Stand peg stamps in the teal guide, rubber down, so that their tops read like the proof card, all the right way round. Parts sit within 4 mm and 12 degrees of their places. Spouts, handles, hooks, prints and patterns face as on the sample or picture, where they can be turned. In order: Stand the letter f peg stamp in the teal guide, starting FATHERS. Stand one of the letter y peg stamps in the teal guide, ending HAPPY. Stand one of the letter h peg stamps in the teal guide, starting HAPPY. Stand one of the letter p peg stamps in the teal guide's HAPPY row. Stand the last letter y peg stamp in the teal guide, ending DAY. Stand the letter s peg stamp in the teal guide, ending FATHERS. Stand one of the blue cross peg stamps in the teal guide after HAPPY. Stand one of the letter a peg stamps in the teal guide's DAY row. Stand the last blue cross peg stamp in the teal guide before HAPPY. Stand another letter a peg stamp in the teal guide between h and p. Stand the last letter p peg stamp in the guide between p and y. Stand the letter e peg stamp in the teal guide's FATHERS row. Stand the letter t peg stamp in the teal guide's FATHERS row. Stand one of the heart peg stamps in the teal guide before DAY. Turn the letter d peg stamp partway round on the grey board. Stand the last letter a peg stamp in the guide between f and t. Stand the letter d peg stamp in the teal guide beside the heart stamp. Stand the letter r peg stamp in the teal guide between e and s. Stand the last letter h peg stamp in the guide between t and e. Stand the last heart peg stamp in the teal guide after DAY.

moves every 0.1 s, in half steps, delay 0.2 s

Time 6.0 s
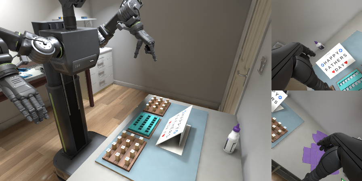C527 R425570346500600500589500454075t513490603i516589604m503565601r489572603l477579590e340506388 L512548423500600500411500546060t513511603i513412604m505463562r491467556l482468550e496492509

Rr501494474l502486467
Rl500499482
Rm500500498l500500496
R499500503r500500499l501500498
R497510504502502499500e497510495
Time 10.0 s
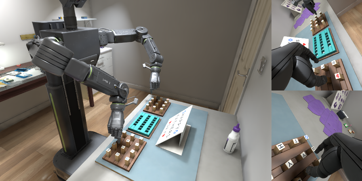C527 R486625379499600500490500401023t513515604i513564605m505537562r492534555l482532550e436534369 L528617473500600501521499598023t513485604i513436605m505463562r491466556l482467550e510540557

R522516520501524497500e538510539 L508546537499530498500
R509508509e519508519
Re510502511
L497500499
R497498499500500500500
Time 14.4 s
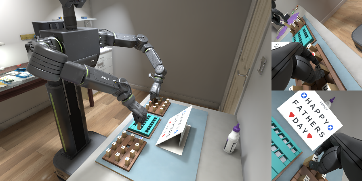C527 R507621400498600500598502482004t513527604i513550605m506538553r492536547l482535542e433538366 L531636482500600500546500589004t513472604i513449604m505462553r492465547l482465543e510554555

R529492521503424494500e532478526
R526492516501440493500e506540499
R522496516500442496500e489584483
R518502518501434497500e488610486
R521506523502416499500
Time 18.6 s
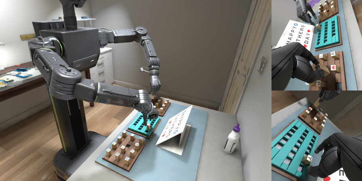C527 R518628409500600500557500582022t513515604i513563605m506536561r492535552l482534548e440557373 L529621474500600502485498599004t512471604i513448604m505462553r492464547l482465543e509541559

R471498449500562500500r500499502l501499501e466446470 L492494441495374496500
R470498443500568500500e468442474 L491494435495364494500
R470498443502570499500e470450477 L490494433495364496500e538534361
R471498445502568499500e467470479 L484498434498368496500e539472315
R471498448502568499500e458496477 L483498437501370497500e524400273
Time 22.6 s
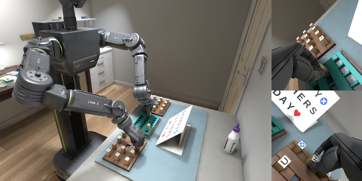C527 R503636379500600501594500467004t513527604i514550605m506536560r492533553l482533548e420556360 L522635440500600501454500411004t513471604i513448604m505462553r492464547l482465543e500543475

Rm500500497r499500498l500500498 L499500503
hold
Rm500500497r500500498l500500498
Lt500493498i501507498
R499488503 Lt500498499i500502499
R499474503m500501499r500501499l500501499 L499498503t500501500i500499500
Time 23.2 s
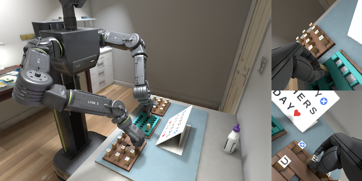C527 R503636379500600501594500467004t513527604i514550605m506537554r492533549l482533544e420556360 L522635440500600500454500411004t513472604i513448604m505462553r492464547l482465543e500543475

R499452503 Lt500501500i500499500
R500434504500498500500 L499496503t500502500i500498500
R507426519500486500500 L499488503t500502500i500498500
R516430539498470501500r499501499l500501499e512456501 L500478504t501507500i500494500m500500501r500501501l500500501
R533450573500444500500e535458511 L505464513t500510501i499491501m500501505r500501504l500501503
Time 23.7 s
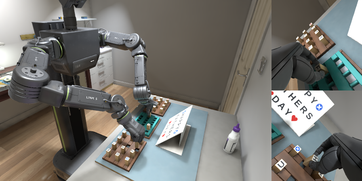C527 R504626380500600501595500469004t513527604i514550605m506538553r492534548l482534543e418551359 L522634440500600501454500411008t512474604i513446604m505462553r492464547l482465543e500543475

R547472604500420500500 L512456528i500493501m500500505r500501503
R559488627500402500500 L529464559t500505500i500496500m500500505r500501505l501501504
R564496636500394500500r500501499 L545478591500502500500t500503500i500498500m500500505r500501504l500500503
R567498638499392498500 L560492620m500501504r500501504
R570500639501392497500 L566500632500502500500l500500501
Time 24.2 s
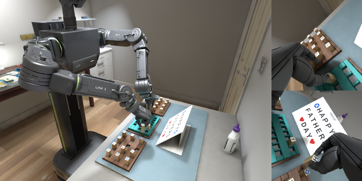C527 R512621397499600500599501516004t513527604i514550605m506538553r491535547l482535543e426545362 L525628445500600500453500412022t513484604i513437605m505463559r492466552l482466547e503537479

R567502638503394496500 L565508633l501501502e545490605
R559506631504400498500 L562512623e541506605
R543506604505422497500 L545514596
R525504570504448498500 L530510566
R510502536504472498500 L513504534
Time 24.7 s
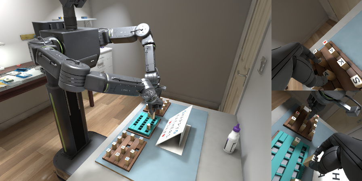C527 R527622426499600499557501582004t513527604i514550605m506538553r491536547l482535542e449555381 L540629473500600500452500412023t513485605i513436605m505463562r492467555l482467550e514532504

L503500514
R499498503
hold
R498500501499500498500
hold
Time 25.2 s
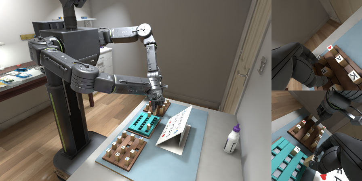C527 R528622431500600501546500589004t513527604i514550605m506538553r491536547l482535542e452558386 L541630477500600500452500412023t513485605i513436605m505463562r492467555l482467550e515533507

hold
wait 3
R496498500 L499498498
R495498498 L498498496
hold
hold
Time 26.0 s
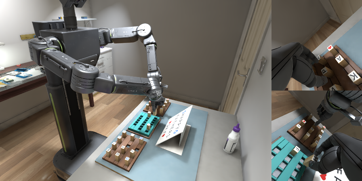C527 R528622431500600500546500589004t513527604i514550605m506538553r491536547l482535542e452558386 L542630477500600500452500412023t513485605i513436605m505463562r492467555l482467550e515533507

hold
hold
R498506501500502500500 L498510501500502500500t500494500i500505500
R499516498500506500500 L498520501t500488500i500511500
R497532499 L498528501t500488500i500512500
R498542501 L498530501t500498499i500502499
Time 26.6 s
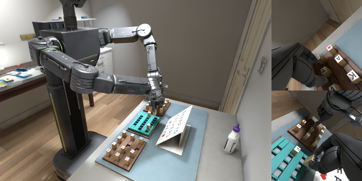C527 R528622431500600500547500588004t513527604i514550605m506538553r491536547l482535542e452558385 L541631477500600500452500412021t513484605i513437605m505464562r492467555l482467550e515533506

R498546501 L498524501t501493498i501507498m500500499r500499499l500500499
R498544501 L498514501t500496500i500504500m500500501r500499500l499500500
R498536501 Lt500498501i500502501l500500501
R498530501 Lt500501500i500500499m500500501l500500501
Lt501495498i501505498m500500498r500500499l501500499
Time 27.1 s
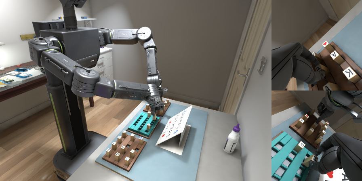C527 R528631430500600500549500587004t513527604i514550605m506538553r491536547l482535542e452563388 L542636477500600500452500412005t513473604i513448605m506464562r492466555l482467550e515537505

R498508501 Lt501490496i502509496m500500497r500500497l501500498
Li501508498
Lt500490497i501509497m500500497r500500498l501500498
Lr500500498l500500498
Lm500500497r500500498l500500498
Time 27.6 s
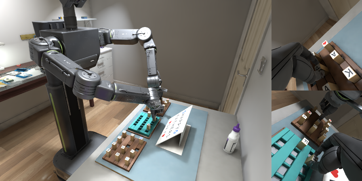C527 R528635430500600500549500587004t513527604i514550605m506538553r491536547l482535542e452566389 L542636477500600500452500412003t513472604i513449604m506463560r492466553l483467548e515538505

Rt501506499i501495499 L498492501t501491497r500500498l500500498
R498498501t499500500i500499500 L498482501
R498496501t500499500i500501500 L498464501m500500497r499500498l500500498
Rt500498500i500501500 L498442501
R497492499t500498500i500502500 L496428497500504500500e496448518
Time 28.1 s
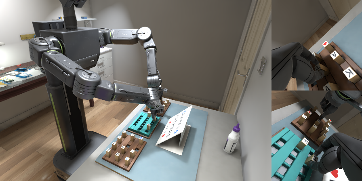C527 R528635430500600500549500587005t513527604i514551605m506538553r491536547l482535542e452566389 L542635477500600500452500412003t512472604i513449604m506463557r492466550l483467546e515537506

R497484499t500498500i500503500e504486498 L495426494500512500500m500499498r500499498l500499499e493446513
R495472498500502500500t500492500i499509500m500499503r500500502l500499501 L491440482500530500500e491452505
R494460497500508500500t500491500i499510500m500500505r500499503l500499504 L488464468500552500500e491464496
R487460484500524500500i499508500m500500505r500498506 L483484450500578500500
R476470467498548501500m500500505l501499505 L478494437500600500500e500494509
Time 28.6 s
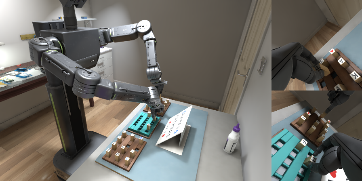C527 R528632430500600500549500587015t512520604i513558606m506537555r491536548l482534543e452563387 L541622475500600500443500418004t513472604i513449604m506462553r492465548l482466544e514525509

R466484457498566501500m500499504r500500503e470426446 L475496434500604500500e509512529
R460492453500576500500r500500502e478404457 L477498442500596500500e513524538
R457496452502578499500m500500502r500500502l500500502e483408471 L480498449498582501500e515532546
R455498453503578501500e468454465 L482500453498578501500e516542553
R449500445504592503500r500500501e442514449 L481500447498586501500e516556561
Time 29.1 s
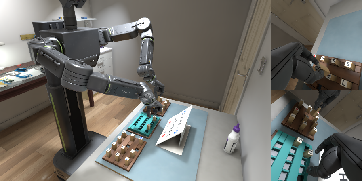C527 R523627423500600498579501562022t512515604i513564605m506536562r492534554l482533549e447546377 L537620463500600501404500471004t513472604i513449604m506462553r492465547l482466544e515526513

R447498433502610499500e430552444 L480500440497598499500e515568569
R444496419500628496500e433556454 L478498432497610499500e509560561
R442492411499638494500e448548469 L477498429497618499500e505546545
R440494410498642496500e467538484 L476498427497624499500
R437496409499642498500e491516496 L476500427497624499500e503508496
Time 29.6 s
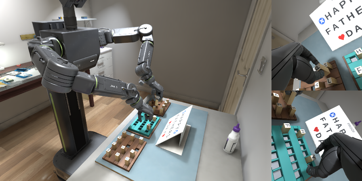C527 R513628411498600500600502502023t512515604i513564605m506537562r492534555l482533550e437550369 L533621452499600501405499530004t513472604i513449604m506462553r492465547l482466544e517535523

R442498420497626499500e512488505 L478498432497612499500e501502484
R448498430496608500500e524468512 L481498442496594500500e498494465
R456498442496592502500e536450517 L486496451496580500500e497480450
R459498447498586501500e542436525 L487496453496574500500e498504456
R458500445498588501500e545432531 L488496450497574499500t502491498r500499499l500499499e501560477
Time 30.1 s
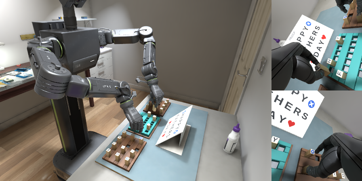C527 R501627394501600501560501420023t512515604i513564605m506537562r492534555l482533550e433552367 L528621438499600502459498591004t513472604i513449604m506462553r492465547l482466544e517537522

R457500443499590503500e542436532 L485498449497578499500
R458502441497592504500e536452531 L482500453496580502500
R459508443499590503500e529472525 L481504456496580502500
R463512450499580503500e521490518 L481506460496572502500
R473512465499558503500e516500514 L484506470496552500500
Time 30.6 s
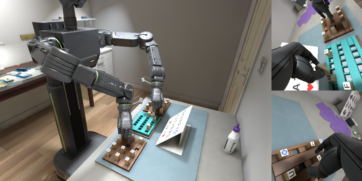C527 R492628381501600500495501400023t512515604i513564605m506537562r492534555l482533550e441539372 L526621426500600502518498598004t513472604i513449604m506462553r492464547l482465543e516550514

R483508480498534501500e508504507 L489504483497532499500
Re508502507
R497500499500506500500
R498498501
L498498501
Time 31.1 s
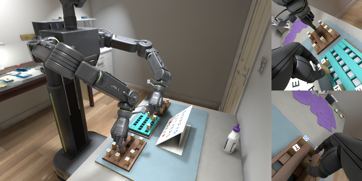C527 R488630375500600500463500407023t512515604i513564605m506537562r492534555l482533550e443538374 L524622421500600500546500589004t513472604i513449604m506462553r492464547l482465543e515556508

hold
Rt500502500i500498500
R498506501t500507500i500492500 L498504501500502500500
R497518499500498500500t500512500i500487500 L497514499500504500500
R497528499t500511500i500488500 L497530499
R497532499t501504500i501493500 L498544501
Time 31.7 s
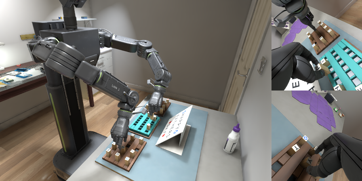C527 R488631374500600500463500407016t512519604i512559606m506537562r492534555l482533550e443539374 L524623421500600500547500588004t513472604i513449604m506462553r492464547l482465543e514557507

R498526501t500504500 L498550501
Rt501503499i501495498 L499546503
Rt501508498i502491497m500500498r500500499l500500498 L498540501
Rt501510496i502489496m500500497r500500497l501500498 L498532501
Rt501512496i502488496l501500498 L499522503
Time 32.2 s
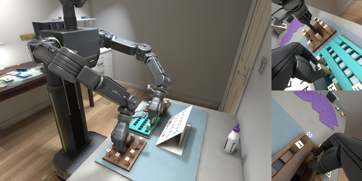C527 R487636374500600500463500407005t513526605i513550606m506537562r492534555l482533550e444542375 L524631421500600500548500588004t513472604i513449604m506462553r492464547l482465543e513562505

Rm500500497r500500498l501500498
Ri501488496r500500498
Rm500500497r500500498l500500498 L496500502
hold
Rm500500497r500500498l500500498 L498500501
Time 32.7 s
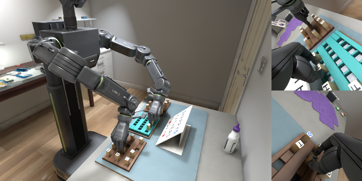C527 R487636374500600500463500407004t513527604i514549605m506537558r492534552l483533547e444542375 L524635421500600500548500588004t513472604i513449604m506462553r492464547l482465543e512565504

R498500501
Rm500500498r500500498l500501498
R499502503
Rm500501498r500501499 Lt500491497r500499500
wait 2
R498490501r500501499l500501499 L498498501t500494498i501506498
R498476501 Lt500499500i500501500
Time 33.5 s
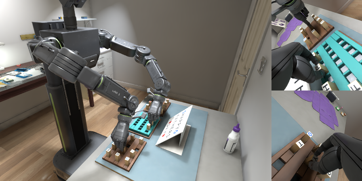C527 R487636374500600500463500407004t513527604i513549605m506538553r492534548l482534544e444542375 L524635421500600500548500588004t513472604i513449604m506462553r492464547l482465543e512565504

R500452500e503456505 Lt500501500i500499500
R499432503e498436505 L498496501t500501500i500498500
R499424507500494500500r499501499e496434505 L499488503t500502500i500498500
R500430513498482501500e494440505 L497476504t500502500i500497500
R506452524500460500500e495448507 L497462504500496500500t500508500i500492500m500501503r500501501l500501502
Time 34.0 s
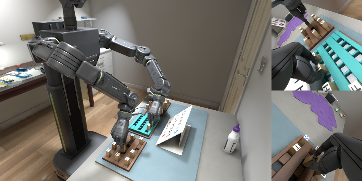C527 R488628374500600500464500407005t513527604i513549605m506538553r492535547l482535543e443533375 L524635421500600500548500588007t513474604i513447604m506462553r492464547l482465543e512565505

R510474537500436500500 L501456506500488500500t500510500i500491500m500500505r500503503l500501503
R514488553500412500500 L507462514500464500500i500493501m500500505r500501504l501502503e518458534
R517494563500398500500e489484497 L512476523500442500500m499500505r500502504l501501504e519446544
R513498561500402500500e483500484 L513488529500426500500m499500504r500500505e520434539
R512498554500416500500e475516473 L513494529500422500500i500499500m500501504l500500503e515420519
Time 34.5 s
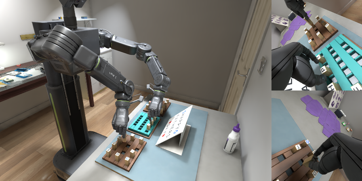C527 R490621381500600500503500400005t513527604i513549605m506538553r491536547l482535543e442525376 L525628422500600501537499593022t513484604i513437605m506463558r492466550l482467546e515557510

R511500546500426500500e468532465 L513496529498422501500e510418506
R511500542502428499500e461544459 L510498528499422503500r500500502e507446510
R511500544502426499500e452552455 L509500531499418503500l500500501e501496529
R512498545502422499500e451556458 L514498531498410501500
R515498551501414497500e444566457 L521496536496398497500
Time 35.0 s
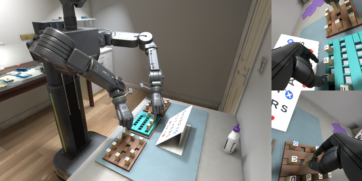C527 R492621391499600500555500417005t513527604i513549605m506538553r491536547l482535543e437528371 L528628427500600501488499599023t513485604i513436605m505464562r492466555l482467549e517545513

R518498556501402497500e448558464 L527494540496382497500
R519498562501390497500 L530496545498368496500
R519498567501382497500e481512490 L531496547498358496500e494526471
R520498569502380499500e504492503 L529498551501356497500e493498438
R519500571502378499500e523484513 L529498551501356497500e491464412
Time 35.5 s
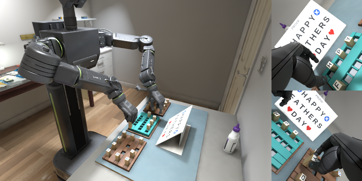C527 R496621402499600500595501468005t513527604i513549605m506538553r491536547l482535543e427539363 L532628435499600501423499564023t513485604i513436605m505464562r492466556l482467550e517552520

R519500567502384499500e541474526 L526498550502364499500e485450406
R519498558503398496500e549472533 L525498543503380496500e480450409
R521496550503414496500e540502524 L520498539504396498500e479456416
R520498548503424496500e524546512 L518500535502404499500
R516502548504426498500e517580507 L518506534502410499500e474476428
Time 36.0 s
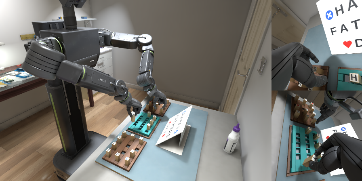C527 R500621417498600499583502555005t513527604i513549605m506538553r491536547l482535543e434535367 L538628446499600499407499464023t513485604i513436605m505464562r492466556l482467550e514545502

R509506543504432498500e516580510 L515510528502420499500e474488437
R505506531504450498500 L512508519502444499500e480498454
R503504519504470498500 L506506511500466500500e488506472
R501500511 Le494506488
hold
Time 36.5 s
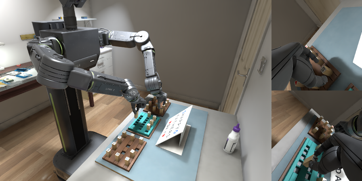C527 R503622425500600500550500587005t513527604i513549605m506538553r491536547l482535543e437547369 L542630452500600500440500420023t513485604i513436605m505464562r492466556l482467550e510542492

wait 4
L499498503
hold
hold
hold
R500508504 L497510504t500496500i500504500
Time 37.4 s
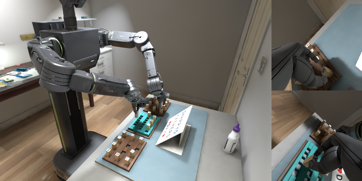C527 R503622426500600501547500588005t513527604i513549605m506538553r491536547l482535543e437548369 L542630452500600500444500417023t513485604i513436605m505464562r492466556l482467550e510542491

R500518504498498501500 L498520505t500490500i500510500
R500532504 L498530505t500489500i500512500
R499542503 L497532504t500490500
R499546503499500498500 L497524504t499497500i500506500
R499544503 Lt499497500
R498538501 L498504501t500498499i500504499
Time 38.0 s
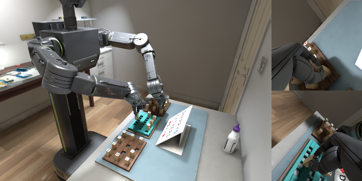C527 R503628426499600500546500589005t513527604i513549605m506538553r491536547l482535543e438552370 L542635453500600500444500417005t513474604i513448606m506464562r492466556l482467550e510546491

R498530501 Lt501493498i501507497m500500498r500500498l501500498
R497518499 Lt502489496i502511495m500500497
R498508501 Li502510496r500500497l501500498
Lt502488497i502510497m500500497l500500498
Lt501489497r500500498l500500498
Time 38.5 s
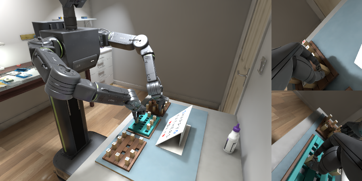C527 R504635426500600500546500589005t513527604i513549605m506538553r491536547l482535543e438556371 L542636453500600500444500417004t513473604i513450605m506464560r492466554l483467548e510547490

Lm500500497r500500498l500500498
hold
R498500501t501506498i501494498 L499494503i501511496m500500497r500500498l500499498
Rt500501500i500500501 L499482503
R498498501t500499500i500501500 L499464503m500500498r500500498l500499498
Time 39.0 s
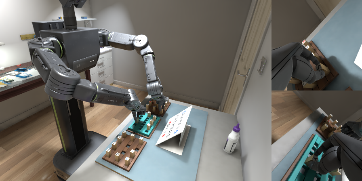C527 R504635426500600500546500589005t513526604i513549605m506538553r491536547l482535543e438557371 L542636453500600500444500417003t513473604i514450605m506464556r492466551l482467546e510547491

Rt500499500i500501500 L498442501e502456504
R498492501t500498500i500502499 L495430498500508500500e501440506
R496482502t500497500i499503500 L489426492500520500500m500499499r500499499l500499499e500436509
R496470497500502500500t500492500i499510500m500499504r500499503l500499503e500478496 L481440481500546500500e498440510
R495460491500508500500t500490500i499512500m500499503 L468462465500580500500e497448506
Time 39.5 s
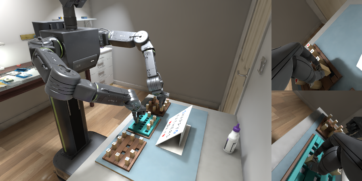C527 R504635426500600500546500589008t512524604i513551606m506538553r491536547l482535543e438556371 L542628452500600500443500418003t513473604i513450605m506464554r492466549l482466544e510540492

R493460470500522500500t500494500i500509499m500499506r500499506l501499505 L455482452501610502500r499499499e503466519
R489470440500540500500m499500505r500500503 L445494441501630502500e515490542
R484482409500560500500m499500505l500500502 L440498437500640500500e522512552
R482492388500576500500r500500502l500500501e439460460 L440498432498644501500e530538570
R479496378500584500500m500500502l500500501e425480460 L440498432498644501500e529546577
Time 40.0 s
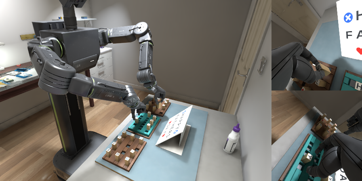C527 R502628419500600500559500581023t512515604i512564605m505537560r491535552l482534548e433547366 L534621443499600501404500473004t513473604i513450605m506463553r491465547l482465543e512530498

R478498372502586499500e419500461 L443498433497644499500e520538555
R478498372502588499500r500500501l500500501 L444498435497646499500e512522541
R477498370500590500500 L442498436497646499500e505506518
R479498382500582500500 L447498442498632501500e500502500
R483500403497566499500r500499501 L458498454496608502500e492484477
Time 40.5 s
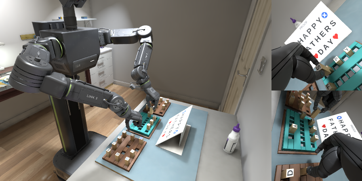C527 R499627396500600500592500539023t512515604i512564605m505536562r491535554l482533549e420545359 L523621430500600502422499562004t513473604i513450605m506463553r491465547l482465543e515536508

R487502423497552499500 L467500463495584503500e484468456
R489502436497544499500 L476498467496570500500e485480454
R489502440500542500500 L478498466496566500500e499532485
R489506431500548500500e490506498 L473502462497576499500e508598507
R486512421500554500500e488518499 L464506460498588501500
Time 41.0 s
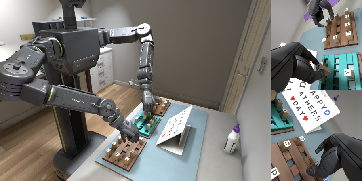C527 R495628374500600500599500489023t512515604i512564605m505536562r491534555l482533549e408550356 L514621420500600502492498600004t513473604i513450605m506463553r491465547l482465543e514533502

R489514431498548501500 L468506469496582502500
R490510451498534501500 L474504480496560502500
R492506472498520501500 L484502490496534502500
L492500497498516501500
hold
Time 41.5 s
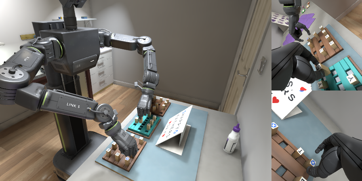C527 R493630360500600501591500459023t512515604i512564605m505536562r491534555l482533549e405552356 L508622412500600501542499591004t513473604i513450605m506463553r491465547l482465543e513552501

R501498502
hold
hold
hold
hold
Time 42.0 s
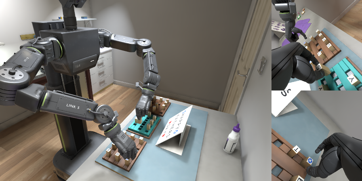C527 R493630359499600500590501456023t512515604i512564605m505536562r491534555l482533549e406552356 L507622412500600500546500589004t513473604i513450605m506463553r491465547l482465543e513553501

R500496504
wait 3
R499508503t500502500l501499501 L498506501
R498518501t500507500i500494500 L499516498
R498528501t500512500i500489500 L499532498
R499530503t500511500i500489500 L500544500
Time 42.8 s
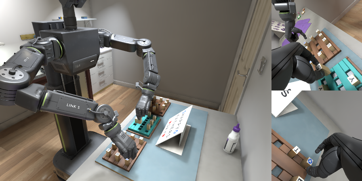C527 R493631360499600500590501456022t512516604i512564605m505536562r491534555l482533550e406553356 L507623412500600500546500589004t513473604i513450605m506463553r491465547l482465543e513554500

R499524503t500502500 L499550503
Rt501504499i501496499m500500499r500500499l500500499 L500546504
Rt500501500i500499500m500500501r501500500 L499538503
Rt500499500 L499530503
Rt500503499i500496499m500500499 L499518503
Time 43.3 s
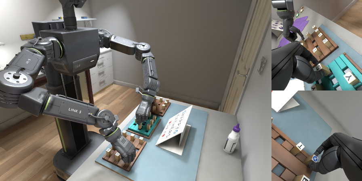C527 R493636359499600500590501456006t512526604i513552605m505536562r491534555l482533550e407555357 L508631411500600500546500589004t513473604i513450605m506463553r491465547l482465543e511560499

Rt501509497i501490497m500500497r499500498l500501498
Rt501512497i502489497l501500498
Rm500500497r500500497l501500498
Rm500500497l501500498
Rr500500498
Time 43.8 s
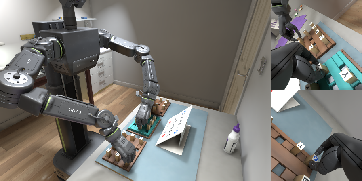C527 R493636359500600500590500456004t513527604i513551605m505536560r492534554l482533548e407555357 L508635411500600500546500589004t513473604i513450605m506463553r491465547l482465543e510563499

R499494503m500500497r500500498l500500498 Lt501494499i501505499
R499482503 Lt500501500i500501500
R499464503m500500497r500500498l500500498 L499498503i500499500
R499440503 Lt500501500i500499500
R503428510 L499492503t500502500i500498500
